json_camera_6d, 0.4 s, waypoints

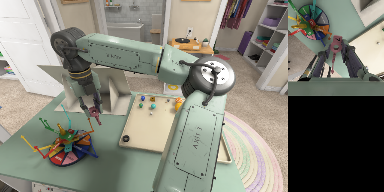R -194 53 506, 1 79 61, 73 -42 54, 32. Base. Camera 532, 0 -79 -61
{"arm": {"position": [-0.194, 0.053, 0.506], "rotation": [-0.685, -0.441, 0.580, 0.728, -0.423, 0.539], "gripper": 0.032}, "base": [0.000, 0.000, 0.000]}

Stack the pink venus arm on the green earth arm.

{"arm": {"position": [-0.310, 0.066, 0.466], "rotation": [-0.527, -0.521, 0.671, 0.850, -0.319, 0.420], "gripper": 0.027}, "base": [0.000, 0.000, 0.000]}
